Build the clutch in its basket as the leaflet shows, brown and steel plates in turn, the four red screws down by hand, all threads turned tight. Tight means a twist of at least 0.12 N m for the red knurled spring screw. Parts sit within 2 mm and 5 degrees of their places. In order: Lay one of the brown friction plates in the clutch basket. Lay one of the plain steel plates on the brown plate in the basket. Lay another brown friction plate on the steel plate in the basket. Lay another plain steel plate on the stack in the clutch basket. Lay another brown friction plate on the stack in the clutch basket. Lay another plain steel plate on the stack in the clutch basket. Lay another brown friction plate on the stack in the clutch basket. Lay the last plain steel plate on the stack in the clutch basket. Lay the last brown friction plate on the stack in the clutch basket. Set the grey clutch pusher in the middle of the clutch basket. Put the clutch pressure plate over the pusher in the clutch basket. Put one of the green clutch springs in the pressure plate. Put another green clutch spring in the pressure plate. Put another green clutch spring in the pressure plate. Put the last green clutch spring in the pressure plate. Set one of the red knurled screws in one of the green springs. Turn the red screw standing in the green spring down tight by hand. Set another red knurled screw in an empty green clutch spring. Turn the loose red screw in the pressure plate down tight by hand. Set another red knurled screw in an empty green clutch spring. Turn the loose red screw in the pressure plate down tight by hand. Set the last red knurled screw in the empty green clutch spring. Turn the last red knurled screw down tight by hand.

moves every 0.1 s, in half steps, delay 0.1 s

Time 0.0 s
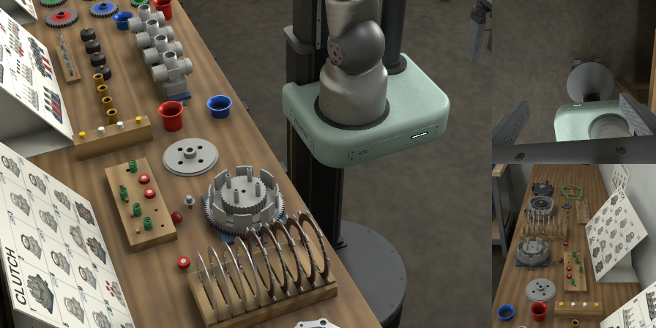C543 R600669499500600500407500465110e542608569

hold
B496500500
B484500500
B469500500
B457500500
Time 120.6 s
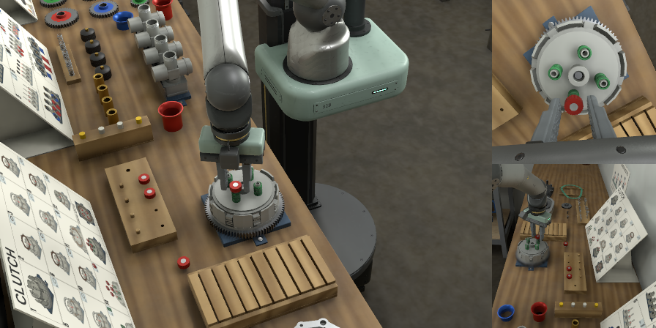C543 R485731485500600500599500487027e482629564

hold
hold
R500500500500518500500
R500502500500564500500
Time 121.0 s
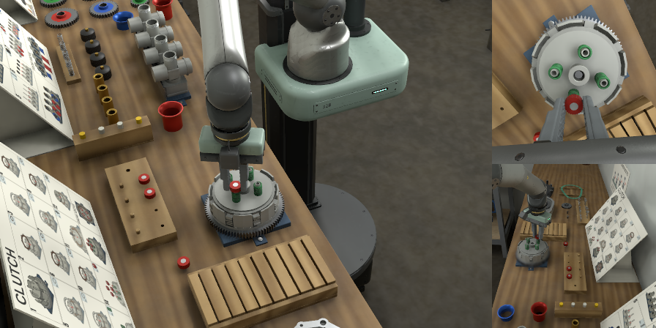C543 R485731485500600500597500475021e482628564

R500504500500602500500
R501504499500612500500
R501504499500614500500
R501504499500616500500
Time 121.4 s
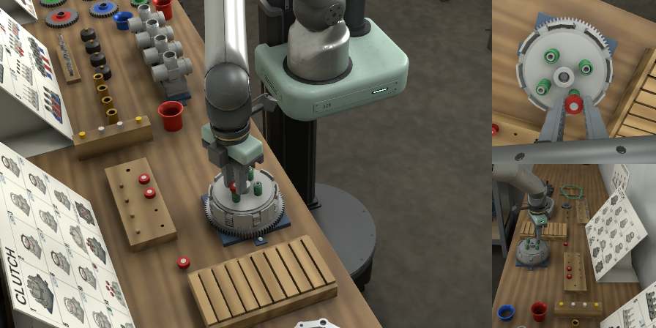C543 R484731485500600500553500415021e491624562

R501504499500616500500e529490490
R501504499500614500500
R501504499500614500500
R501504499500616500500
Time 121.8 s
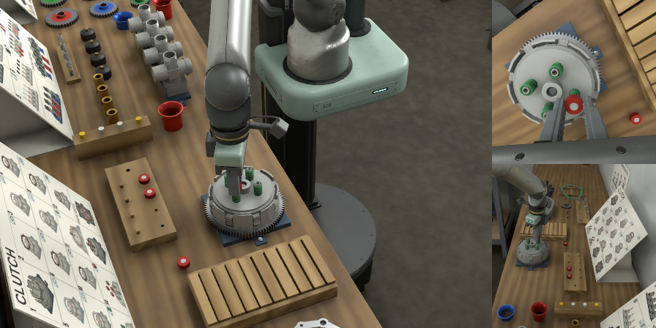C543 R484731485500600500458500409021e498622559

R500504497500616500500
R500504497500614500500
R500504497500614500500
R500502497500616500500
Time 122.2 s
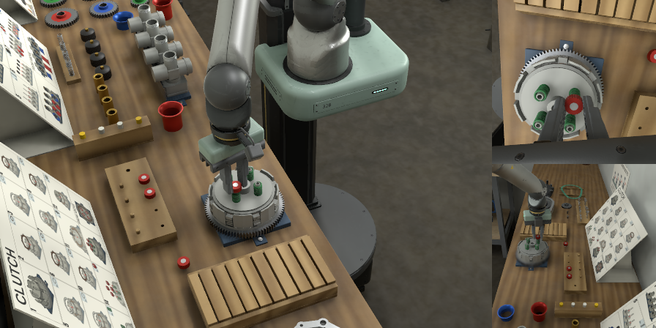C543 R485731486500600500406500465021e504621557

R500502497500616500500e520498490
R500502497500616500500
R500502497500616500500
R500502497500614500500
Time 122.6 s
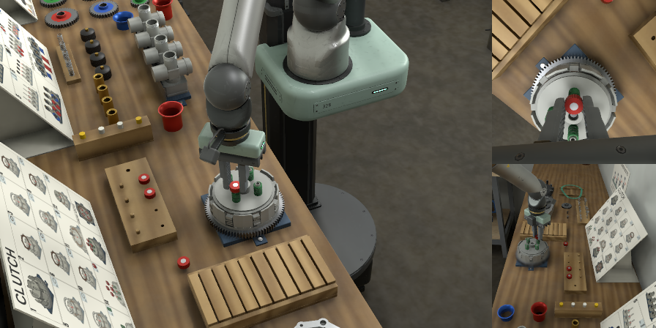C543 R485731486500600500414500551021e510620555

R500502497500614500500
R500502497500616500500
R500502497500616500500
R499502499500616500500e519502491
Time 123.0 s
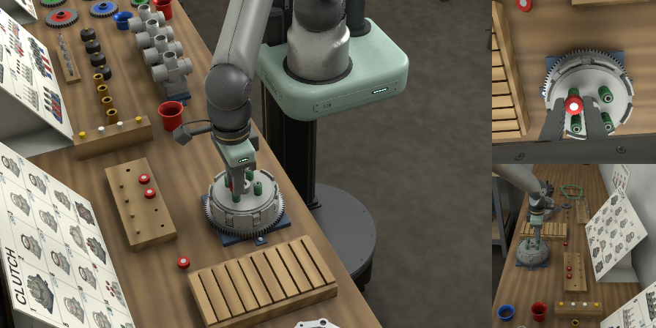C543 R485731485500600500496500600021e515620552

R499502499500616500500
R499502499500614500500
R499502499501614501500
R499502499501616501500
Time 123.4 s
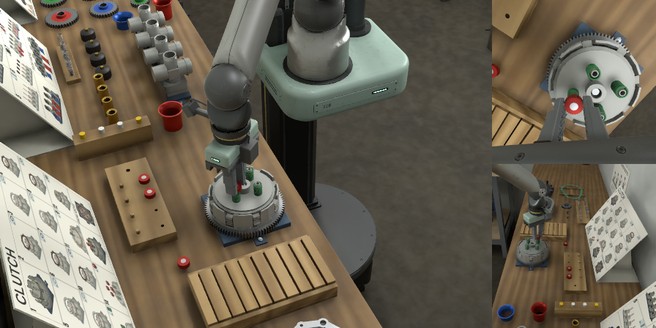C543 R485731485500600500568500574021e520621550

R499502499500616500500
R499502499500614500500e520504490
R499502499500614500500
R500502500500614500500
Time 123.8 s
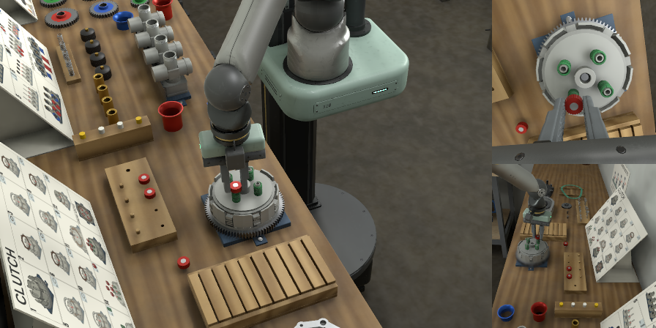C543 R485731485500600500600500494021e526622548

R500502500500596500500e538510482
R500502500500552500500
hold
hold
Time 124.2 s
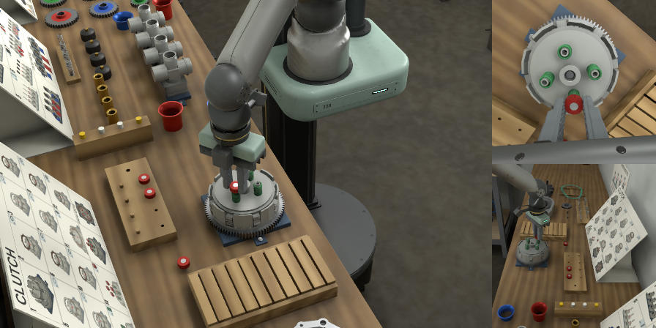C543 R484731485500600500587500451021e531623545

R500502500500498500510
R500502500500500500509
hold
hold
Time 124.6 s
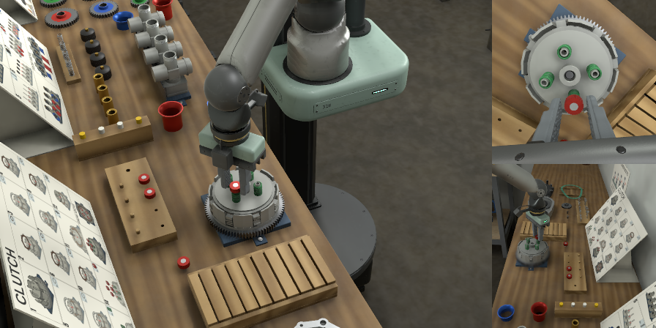C543 R485731485500600500587500451030e531623545

R500500500500496500500
R500500500500460500500
R500498500500414500500
R500498500500390500500
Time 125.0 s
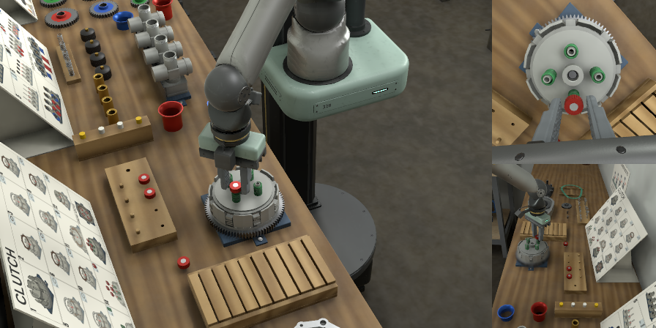C543 R484731485500600500600500493030e528622546

R500500500500386500500
R500502500500386500500
R500500500500384500500
R500500500500384500500
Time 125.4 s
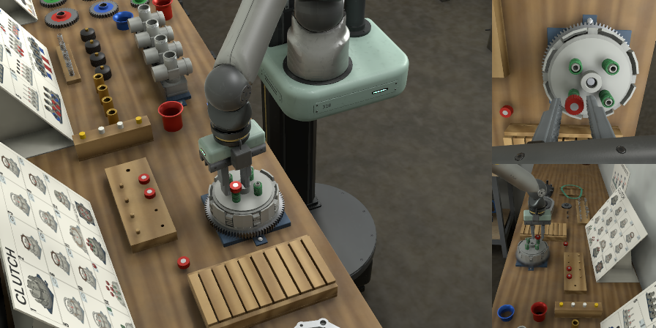C543 R485731485500600500576500565030e523621549

R500500500500386500500
R500500500500386500500
R500500500501386499500
R500500500501386499500
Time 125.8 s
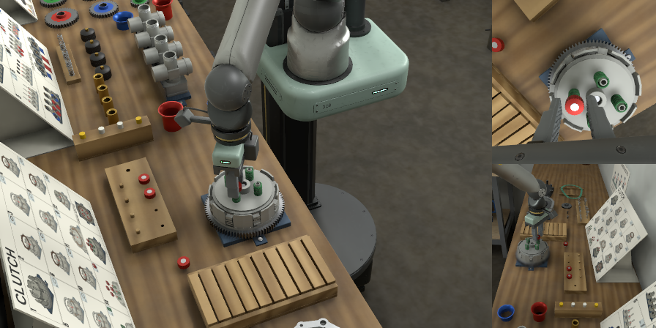C543 R484731485500600500497500600030e518621551

R500500500500386500500e471498512
R500500500500386500500
R500500500500386500500
R501500499500386500500
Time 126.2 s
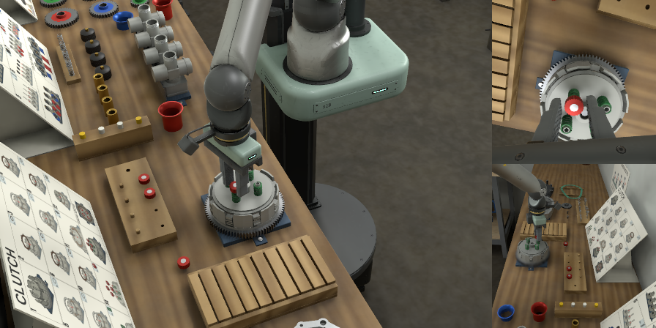C543 R485731485500600500421500561030e512620554

R500500500500386500500
R500500500500384500500
R500500500500384500500
R500500500500386500500
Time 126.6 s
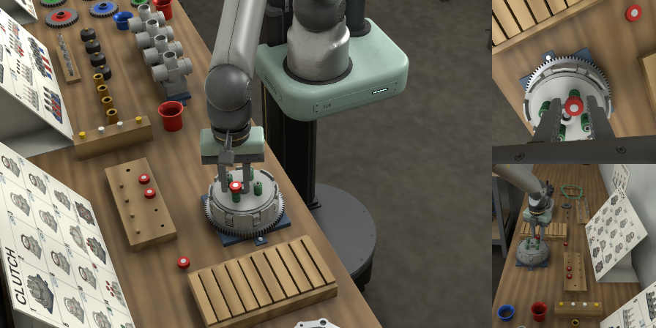C543 R485731485500600500403500476030e507621556

R500500500500386500500e470504511
R500500500500386500500
R499500501500386500500
R500500500500386500500
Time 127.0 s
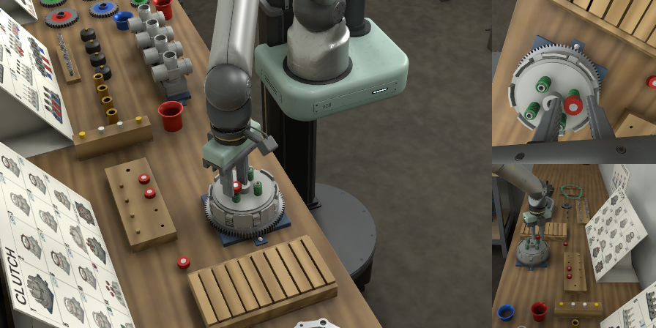C543 R484731485500600500457500410030e501622558

R500500500500386500500
R500500500500386500500
R500500500500384500500
R500500500500384500500e462514512
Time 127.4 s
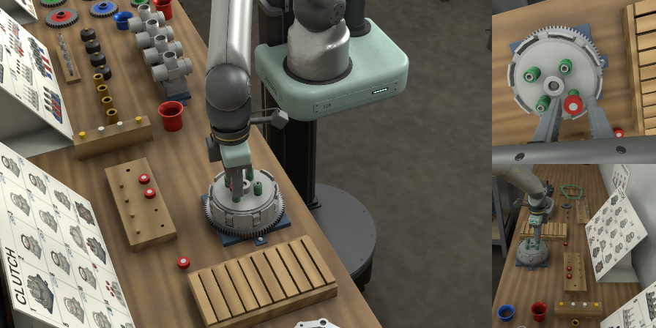C543 R485731485500600500543500410030e494623560

R500500500500386500500
R500502500500386500500
R501502499500388500470e457518512
R500500500500426500500
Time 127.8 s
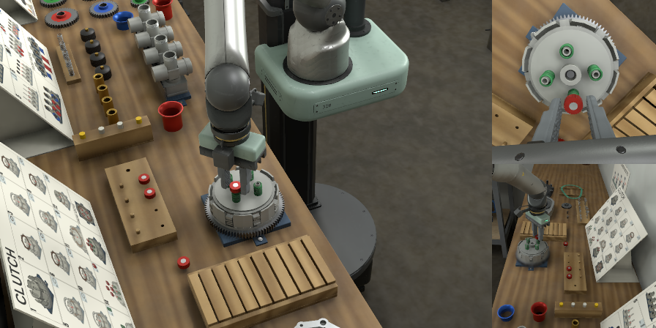C543 R484731485500600500597500476021e485627563

R500500500500472500500
hold
R500500500500504500500
R500500500500542500500
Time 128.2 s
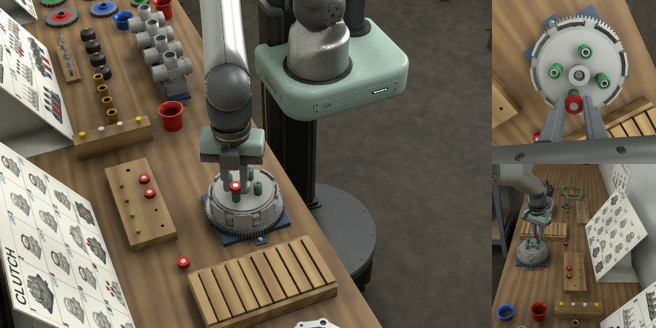C543 R485731485500600500599500487021e484628564

R500500500500588500500e524488494
R500500500500610500500
R500500500500614500500
R500500500500614500500
